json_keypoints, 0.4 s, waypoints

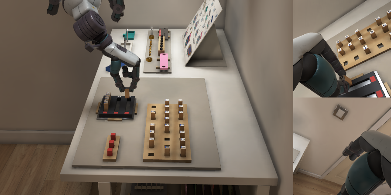R 669 -182 523, 0 0 -100, 100 0 0, 119, tips 21 -14 152, 30 130 154, 6 130 155. L 624 313 106, 1 2 -100, -97 -26 -1, 1, tips 21 -42 153, 24 -72 155, 9 -55 79. Camera 984 -1036 768, -19 87 -45, 98 21 -1
{"right": {"points": [668.8, -182.2, 643.1, 599.6, -182.0, 523.0, 738.6, -182.0, 523.2], "thumb": [21.3, -13.6, 151.9], "index": [30.0, 129.6, 153.6], "middle": [5.7, 130.3, 154.5]}, "left": {"points": [623.0, 311.1, 225.6, 613.8, 310.6, 105.5, 634.4, 316.1, 105.8], "thumb": [21.2, -41.7, 152.8], "index": [24.1, -72.1, 154.8], "middle": [9.0, -54.9, 79.0]}}

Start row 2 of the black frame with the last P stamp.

{"right": {"points": [668.9, -182.3, 642.0, 599.5, -182.3, 522.0, 738.5, -182.2, 522.0], "index": [30.0, 129.5, 153.6], "middle": [5.7, 130.2, 154.5]}, "left": {"points": [581.4, 352.3, 202.1, 572.0, 351.1, 82.1, 591.2, 356.4, 82.2], "thumb": [22.2, -50.3, 150.4], "index": [25.0, -63.6, 152.1], "middle": [9.0, -54.9, 78.9]}}
